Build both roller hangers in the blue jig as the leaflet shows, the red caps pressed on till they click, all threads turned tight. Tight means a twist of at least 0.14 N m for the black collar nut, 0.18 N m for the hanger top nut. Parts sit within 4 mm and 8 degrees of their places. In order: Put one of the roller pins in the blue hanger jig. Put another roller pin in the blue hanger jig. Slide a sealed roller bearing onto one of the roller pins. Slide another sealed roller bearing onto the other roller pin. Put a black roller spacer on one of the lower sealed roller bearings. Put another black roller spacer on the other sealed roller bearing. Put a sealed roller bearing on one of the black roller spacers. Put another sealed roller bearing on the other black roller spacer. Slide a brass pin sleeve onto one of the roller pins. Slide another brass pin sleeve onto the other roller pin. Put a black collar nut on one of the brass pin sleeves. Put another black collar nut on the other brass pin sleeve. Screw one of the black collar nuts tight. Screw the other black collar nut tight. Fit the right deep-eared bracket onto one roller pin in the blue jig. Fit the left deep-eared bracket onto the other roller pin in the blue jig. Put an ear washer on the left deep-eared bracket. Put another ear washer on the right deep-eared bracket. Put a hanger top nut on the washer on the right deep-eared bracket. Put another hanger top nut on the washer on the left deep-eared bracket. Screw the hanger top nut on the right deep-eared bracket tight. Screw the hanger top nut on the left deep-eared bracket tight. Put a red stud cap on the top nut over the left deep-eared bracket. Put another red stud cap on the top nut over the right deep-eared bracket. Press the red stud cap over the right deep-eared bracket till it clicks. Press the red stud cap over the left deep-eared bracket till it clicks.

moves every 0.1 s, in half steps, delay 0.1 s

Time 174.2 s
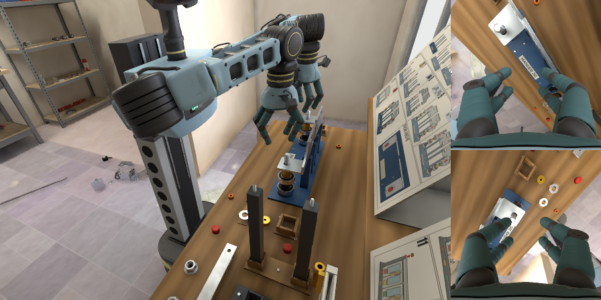C533 R523577383499600498402498478043t519470631i519530631m481530631r481470631e463533345 L554577430502600504535503407044t518530631i519470631m481470631r481530631e551532504

R377586455502364500500 L424546482495622505500
R401618465501366502500 L436564485497620505500
R431638478501376502500 L451578489497614505500
R458642488500394502500 L467586492499604504500
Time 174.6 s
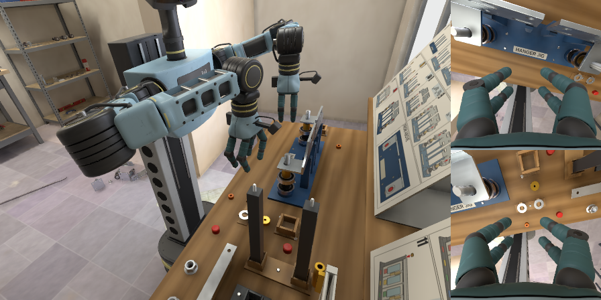C533 R506588376501600499437500422043t519470631i519530631m481530631r481470631e442543335 L542583427502600501476501403044t518530631i519470631m481470631r481530631e552536502

R479622495500422502500 L480580497500582502500
R490592500500448500500 L487568501500560502500
R493554503500470500500 L493542503500534502500
R495526503
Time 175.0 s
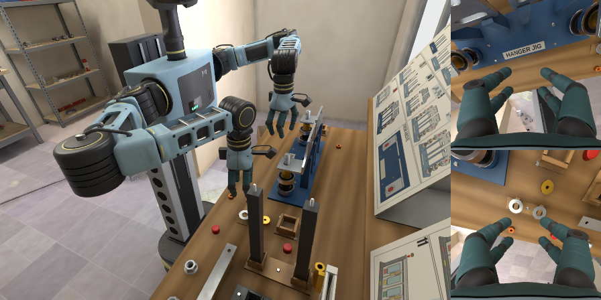C533 R501609374500600500482499402043t519470631i519530631m481530631r481470631e436552333 L538596426500600501432501427044t518530631i519470631m481470631r481530631e554543501

L500506502498506500500
R500502502 L500502502
hold
hold
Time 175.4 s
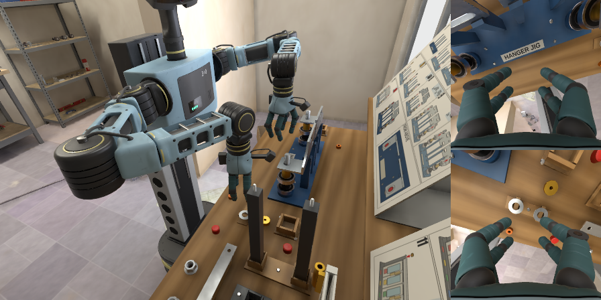C533 R500613374500600499488499401043t519470631i519530631m481530631r481470631e436553333 L538599426500600500427500432044t518530631i519470631m481470631r481530631e554545501

hold
hold
R501498502
hold
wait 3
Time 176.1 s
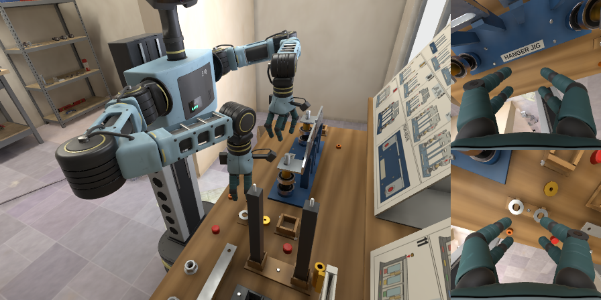C533 R501613374500600500488500401043t519470631i519530631m481530631r481470631e437553333 L538599426500600500427500432044t518530631i519470631m481470631r481530631e554545501

B499497500
B497486500
R498500501 B493472500
B490460500
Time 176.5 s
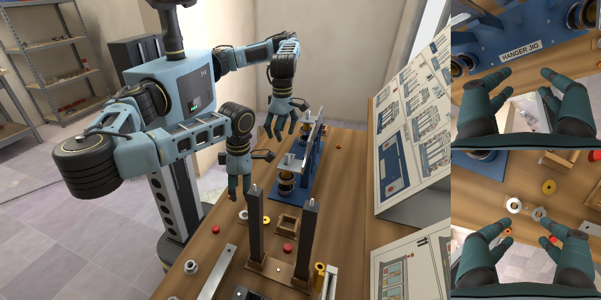C533 R499612372500600499488499401043t519470631i519530631m481530631r481470631e435553331 L536599424500600499427499432044t518530631i519470631m481470631r481530631e553545499

L490496491502500499500 B487452500
B486448500
B487448500
B489454500
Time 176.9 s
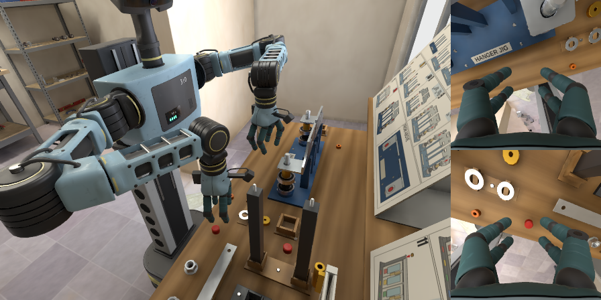C533 R483613355500600500488500401043t519470631i519530631m481530631r481470631e421553316 L520599406500600500427501432044t518530631i519470631m481470631r481530631e539545484

B491464500
B494477500
B497490500
hold
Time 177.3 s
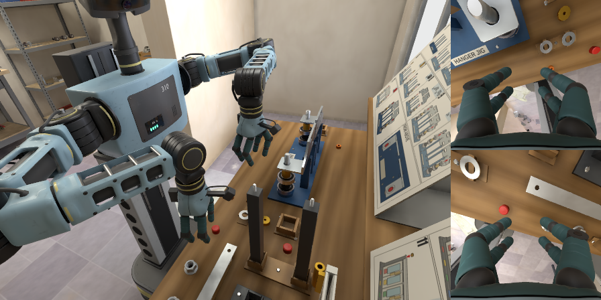C533 R474613343500600500488500401043t519470631i519530631m481530631r481470631e411553303 L511599395501600501427501432044t518530631i519470631m481470631r481530631e528545471

L503500507
hold
hold
hold
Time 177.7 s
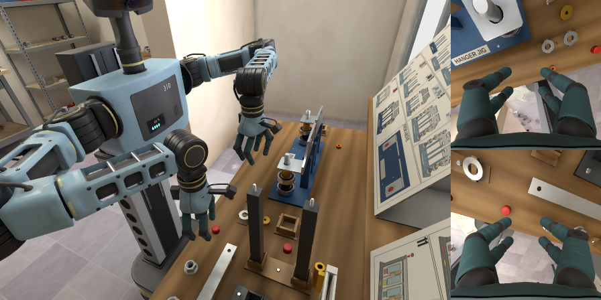C533 R475613345500600499488499401043t519470631i519530631m481530631r481470631e410553303 L512599397500600500427500432044t518530631i519470631m481470631r481530631e528545471

hold
hold
hold
L494512492
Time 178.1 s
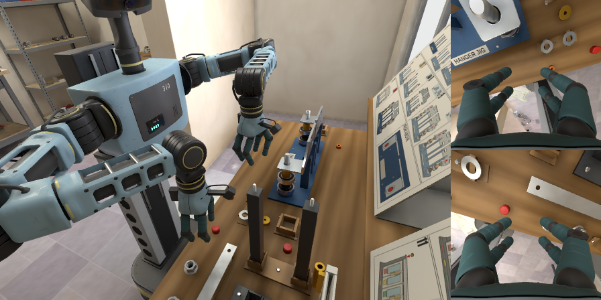C533 R474613344500600500488500401043t519470631i519530631m481530631r481470631e410553303 L511599396500600500427500432044t518530631i519470631m481470631r481530631e528545471

L488526479
L480548463
L475564449
L472574442
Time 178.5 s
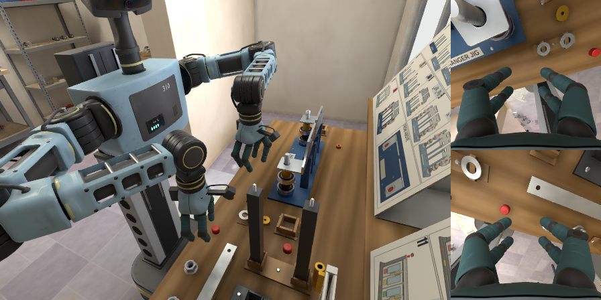C533 R474613344500600499488499401043t519470631i519530631m481530631r481470631e410553303 L509604392500600501427501432044t518530631i519470631m481470631r481530631e528546467

L472576444
L477566456
L482554471
L489532485
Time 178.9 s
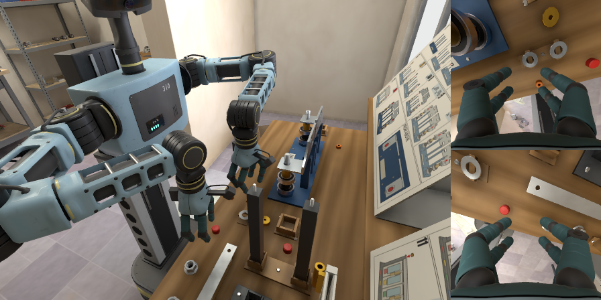C533 R474613344500600499488499401043t519470631i519530631m481530631r481470631e410553303 L505616383500600501427501432044t518530631i519470631m481470631r481530631e526552457

L495516495
hold
hold
hold
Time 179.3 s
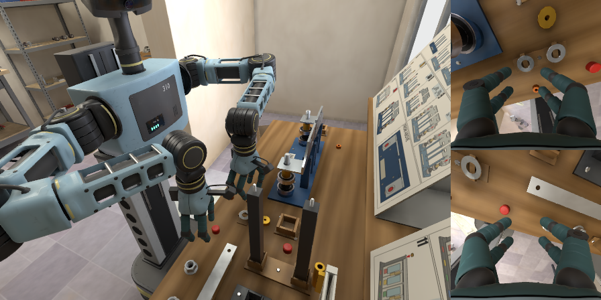C533 R474613344500600499488500401043t519470631i519530631m481530631r481470631e410553303 L505619382500600501427501432044t518530631i519470631m481470631r481530631e525554455

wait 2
L499512504498498501500
L499526504
L499540504
L500544502
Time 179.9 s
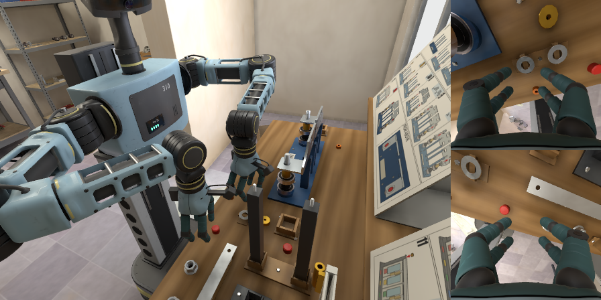C533 R474613344500600500488500401043t519470631i519530631m481530631r481470631e410553303 L505621382500600500427500431044t518530631i519470631m481470631r481530631e525555455

L500540502
L500532502
hold
hold
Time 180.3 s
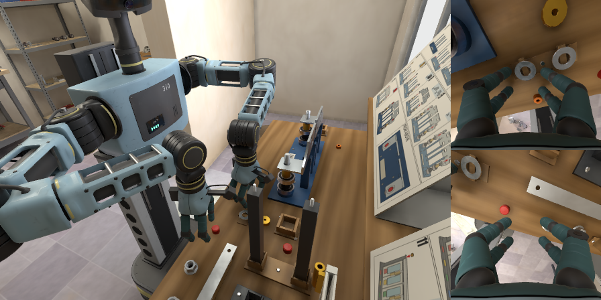C533 R474613344500600500488500401043t519470631i519530631m481530631r481470631e410553303 L505627382499600500427499431044t518530631i519470631m481470631r481530631e525558455

hold
hold
Lt500495500i500505500m500505500r500494499
hold
Lt500495500i500505500m500505500
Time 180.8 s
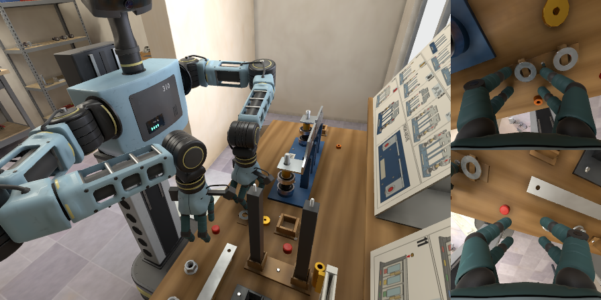C533 R474613344500600500488500401043t519470631i519530631m481530631r481470631e410553303 L505628382500600500427499431040t518528631i519472631m481472631r481528631e525559455

Lt500495500i500505500m500505500r500495500
Lt500499500i500501500m500501500r500500501
Lt500493498i500512497m500512497r500489497
Lt500485494i500524491m500523491r500477491
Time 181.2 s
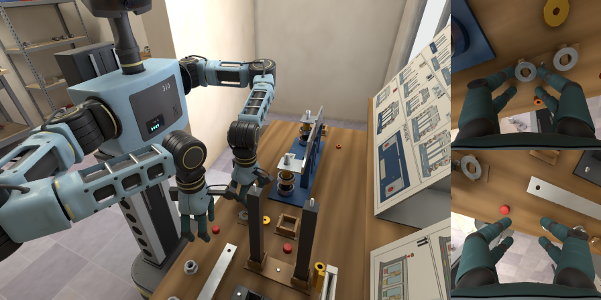C533 R474613344500600500488500401043t519470631i519530631m481530631r481470631e410553303 L505628382500600500427499431032t518524631i519476631m481477631r481523631e525559455

Lt500480492i500531486m500530486r500470486
Lt500483494i500527489m500519491r500481491
L499492504t500485496i500524491m500507498r500494498
L499484504t500488497i500520493m500502500r500498500
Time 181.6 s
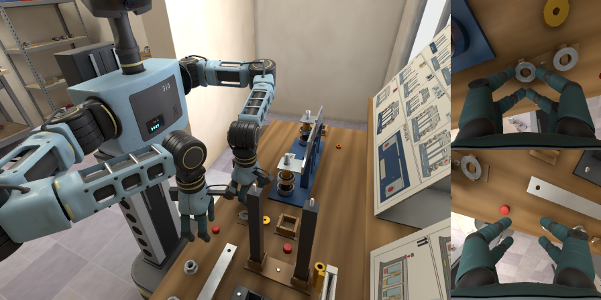C533 R474613344500600500488500401043t519470631i519530631m481530631r481470631e410553303 L505628382500600500427499431027t518521630i519478631m481495625r481506625e525559455

L500478502t500490498i500517495m500499501r500501501
R499498504 L499474504t500492499i500513497m500496502r500503502
R506500510 L495464513t500494499i500510498m500494503r500506503
R516502520500502500500 L489454530t500496499i500508498m500493503r500507503
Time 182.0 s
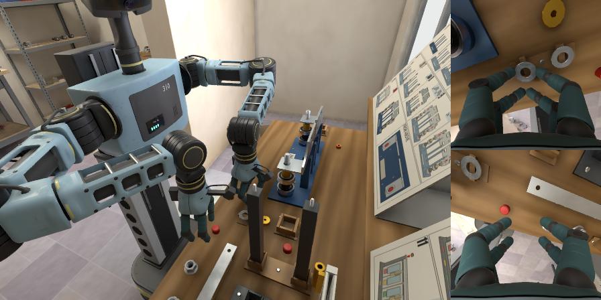C533 R474613344500600500488500401043t519470631i519530631m481530631r481470631e410553303 L505625382500600499427499431028t518521631i519477631m481492627r481508627e525557455

R527504533500506500500 L478448567t500497499i500506498m500493502r500508502
R539506544500508500500 L474448605t500498500i500505499m500494502r500506502
R551506557500512500500 L487448637i500504499m500495501r500505501
R561508565500514500500 L507448656m500496501e506468653
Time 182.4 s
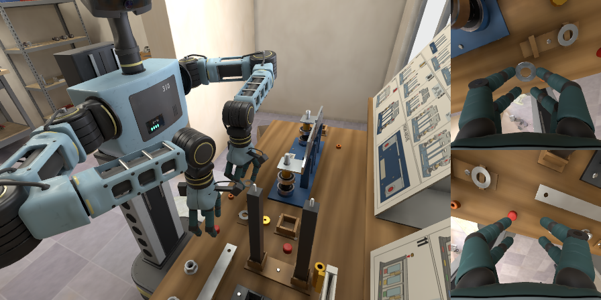C533 R478614348500600500486500401043t519470631i519530631m481530631r481470631e416553304 L502618390500600499427499431029t518522631i519477631m481485629r481516629e527553463

R566510571500516500500 L531448661t500498499i500503499
R566512571500518498500 L545446660r500502500
R557514564500516498500 L556444659t500497499i500504499r500501500
R549516554500512498500 L564444657t500495499i500508498m500503499r500497499
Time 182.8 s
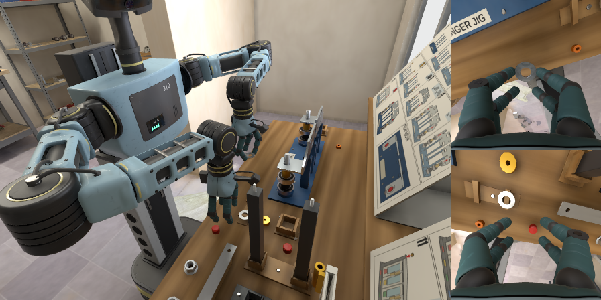C533 R489615358499600500477499403043t519470631i519530631m481530631r481470631e432554308 L506609415500600498427499431030t518523631i519477631m481482630r481519630e527549489

R536516541500508498500 L571444654t500492498i500512497m500508498r500492498
R524516528 L576444649504502499500i500513496m500508497r500491497
L586446641i500512497m500506498r500494499
R505506505 L601446630t500494498i500510497m500501500r500500501
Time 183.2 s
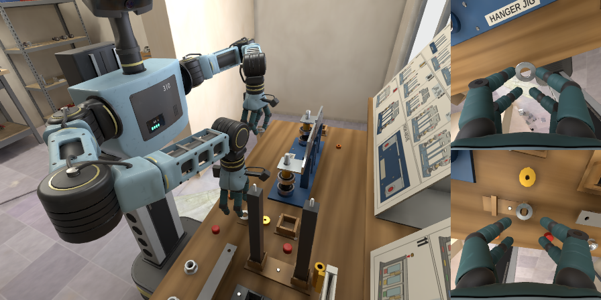C533 R496618366499600500472500404043t519470631i519530631m481530631r481470631e441555313 L520599443500600498427499432028t518522631i519477631m481488628r481512628e516550517

R500502500 L621450608t500496499i500507498m500496501r500504501
L639456581i500506499m500494502r500505502
L646464550t500497500i500505499r500505501e522486476
L644472527i500504499m500496501r500504501e538480460
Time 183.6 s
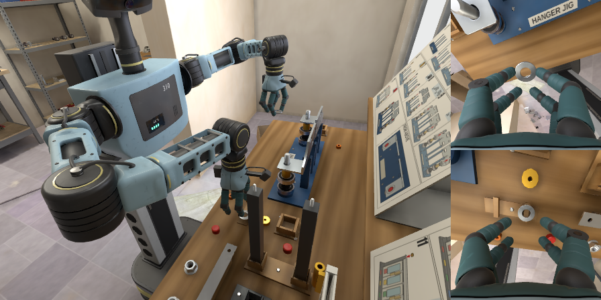C533 R497619367500600500472500404043t519470631i519530631m481530631r481470631e442556313 L540591459499600499427499432029t518522631i519477631m481485629r481515629e507552527

L619478511t500498500m500497501r500503501
L589484504i500504499
L553490500r500502500
Li500503499m500498500r500502500
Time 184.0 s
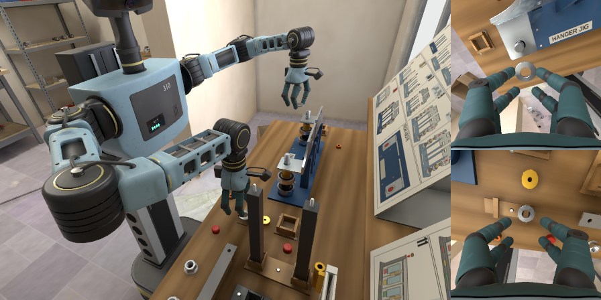C533 R497619367500600500472500404043t519470631i519530631m481530631r481470631e442556313 L557588461499600499427499432030t518522631i519477631m481482630r481518630e512549521

hold
hold
Lt500497499i500506499m500502500r500498500
Lt500495498i500508498m500504499r500496499
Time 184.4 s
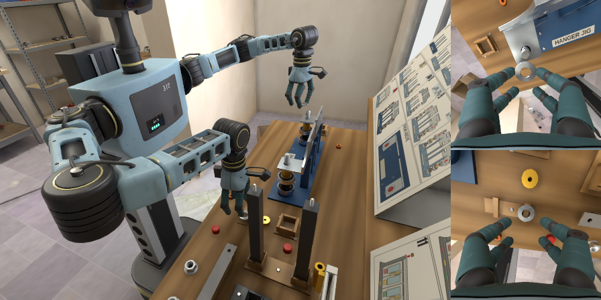C533 R497619367500600500472500404043t519470631i519530631m481530631r481470631e442556313 L561588461500600500427500432030t518522631i519476631m481481630r481520630e514548519

L498498500i500509498m500505499r500495499
Li500508498m500503499r500497499
Lt500496499
Li500507498
Lr500501500
Lm500499500
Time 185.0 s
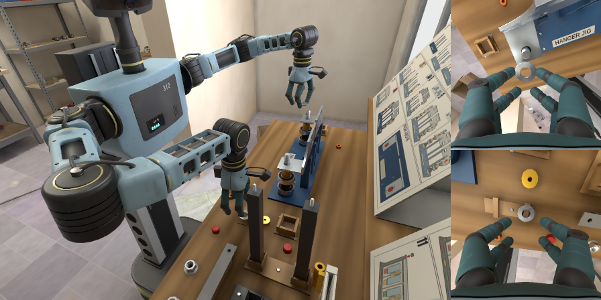C533 R497619367500600500472500404043t519470631i519530631m481530631r481470631e442556313 L561588461500600500427500432029t518522631i519477631m481485629r481515629e514548519

hold
hold
R497500497 L497498497i500508498m500501500r500499500
Lt500495499i500509498m500502500r500498500
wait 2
L496498499i500507498m500499500r500501500
Lt500496500i500506499m500498501r500502501
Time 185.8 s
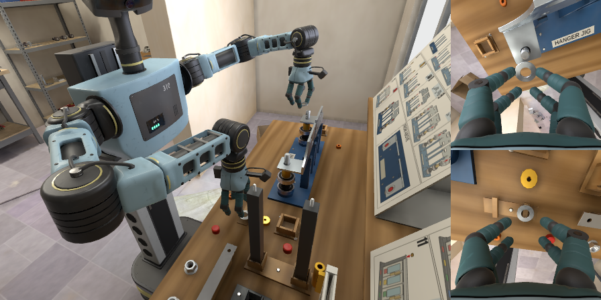C533 R496619366500600500472500404043t519470631i519530631m481530631r481470631e442556313 L561588460500600500427500432029t518522631i519477631m481486629r481514629e514548519

Lt500497500i500505499m500497501r500503501
R498506500500502500500 Lt500498499i500504499m500496501r500504501
R498518500 Lt500498499i500504499
R500532500 Li500503499
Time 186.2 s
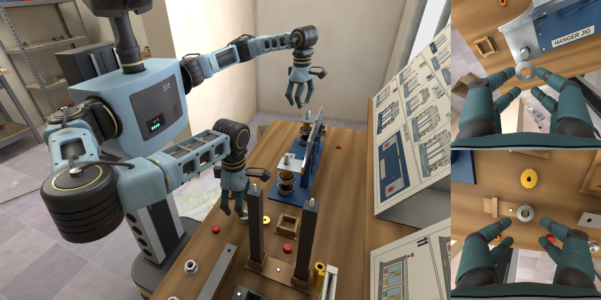C533 R496619366500600500471500404043t519470631i519530631m481530631r481470631e442556313 L561588460500600500427500432029t518522631i519477631m481483630r481517630e514548519

R500542500 Li500504499
R498544500 Lt500495499i500508498m500503499r500497499
R498536500e503512503 Lt500494499i500509498m500505499r500495499
R498524500e503506503
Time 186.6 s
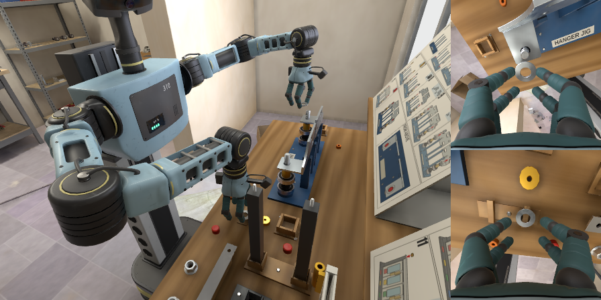C533 R497625366499600500471500404043t519470631i519530631m481530631r481470631e443558314 L561588460500600500427500432030t518522631i519477631m481482630r481518630e514548519

Re502498500 Li500508498m500502499r500498499
Lt500496499i500506498m500499500r500501500
Lt500497499i500505499m500497501r500503501
Lt500498499i500504499m500496501r500504501
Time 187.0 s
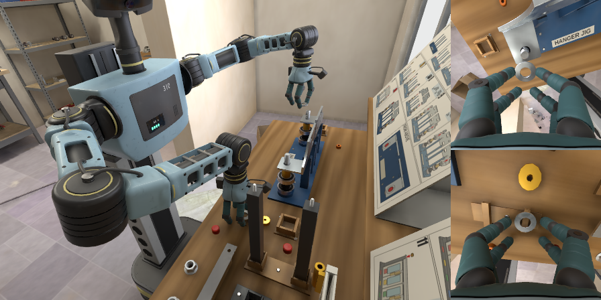C533 R497628366500600500471500404043t519470631i519530631m481530631r481470631e443559314 L561588460500600500427500432029t518522631i519477631m481486629r481515629e514549519

hold
Rt500505500i500495500m500496500r500505500 Lt500498500i500503500m500497501r500503501
R498500500 Lt500497499i500506499m500501500r500499500
Rt500505500m500496500 Lt500495499i500509498m500504499r500496499
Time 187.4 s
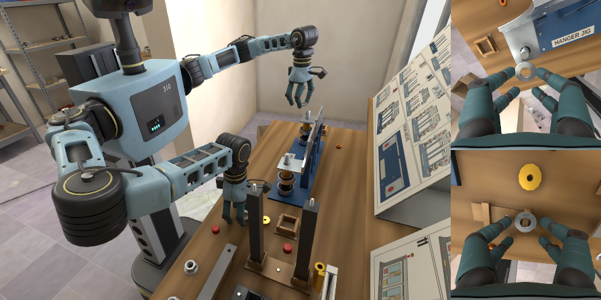C533 R497628366500600500471500404041t519471631i519529631m481529631r481471631e443559314 L561588460500600500427500432030t518522631i519476631m481482630r481518630e514549519

Rt500505500i500495500m500496500r500504500 Li500508498m500503499r500497499
Ri500495500m500496500r500504500 Lt500496499i500507498
Rm500496500r500504500 Lt500497499i500505498m500499500r500501500
Rt500504499i500492498m500494499r500506499 Li500504499m500497501r500502501
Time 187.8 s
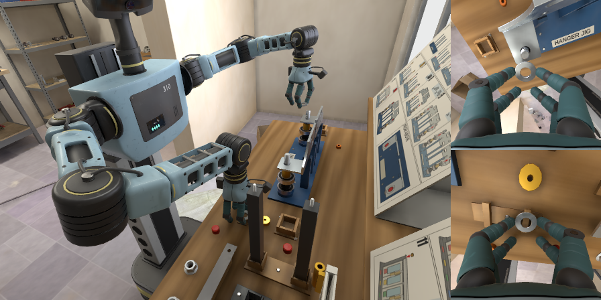C533 R497628366500600500471500404031t519477631i519524631m481524631r481476631e443559314 L561588460500600500427500432029t518522631i519477631m481484630r481516630e514549519

Rt500513496i500479493m500482494r500518494 Lt500498500r500503501
Rt500519492i500470487m500473488r500526488 Li500505499m500499500r500502500
R498494501t500516494i500475490m500482492r500518492 Lt500497500i500506499r500500499
R498486501t500514496i500478492m500495498r500506498 Lt500496499r500499500
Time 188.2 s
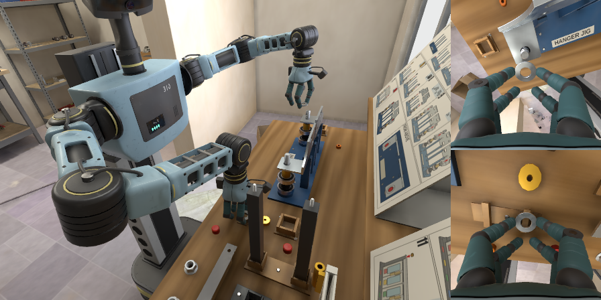C533 R497628366500600500471500404027t519479630i519522631m481509626r481492626e443559314 L561588460500600500427500432030t518522631i519477631m481482630r481518630e514549519

R498480500t500510498i500483495m500502502r500498502 Li500505499r500500501
R496476499t500507499i500487497m500505503r500495503 Lt500497499i500504499m500499500
R496466499t500506499i500490497m500507503r500493503 Lt500498499m500498501r500502500
R498450500t500505499i500492498m500508503r500492503 Li500503499
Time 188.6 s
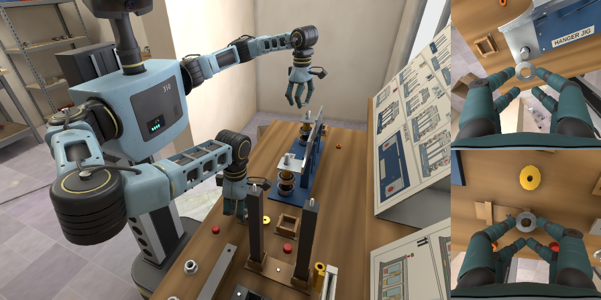C533 R497626366500600500471500404028t519479631i519523631m481508627r481492627e443558314 L561588460500600500427500432029t518522631i519477631m481483630r481518631e514549519

R505424505t500504499i500493498m500508502r500493502
R512398511i500494499m500506502r500494502 Lt500496499i500506498m500502499r500498499
R529378525t500503499i500495499m500505501r500495501 Lt500494498i500510497m500506498r500494498
R546372539i500496499 Lt500493498i500512497m500507498r500493498
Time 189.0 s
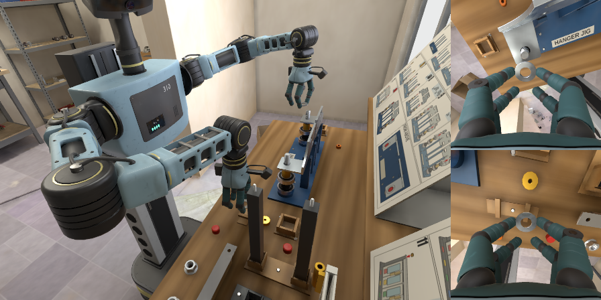C533 R498615367500600500471500404029t519478631i519523631m481517630r481484630e443553314 L561588460500600500427500432030t518522631i519476631m481481631r481519630e514549519

R570384561t500502500m500503501
R589404578t500504499i500493498m500499500r500501500 Li500511497
R597428586t500506499i500490497m500496499r500504499 Lt500495499i500509498m500499500r500500501
R594446583 Lt500496499i500508498m500498501r500502501
